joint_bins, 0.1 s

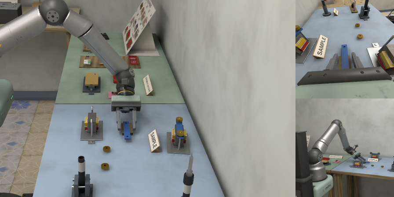R joints 6 51 9 90 108 -69 137, 615 -182 29, 0 -82 -57, -100 0 0, 44. Torso joints 501. Base. Camera 521 -1329 746, 13 88 -46, 99 -11 6

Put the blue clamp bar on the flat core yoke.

128 128 128 128 128 128 128 10 128 128 128 128
